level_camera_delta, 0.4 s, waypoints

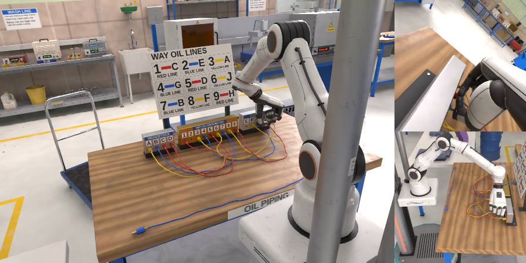R 314 545 1241, 6 100 -2, 91 -5 40, 0, tips 24 56 155, 26 76 157, 10 64 90, -15 61 80, -31 59 73. Base. Camera 590, -3 41 91, 100 6 0

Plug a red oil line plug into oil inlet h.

R496498510500500500500t503510495i502491495m500500499r500500500l501500500 B500500500
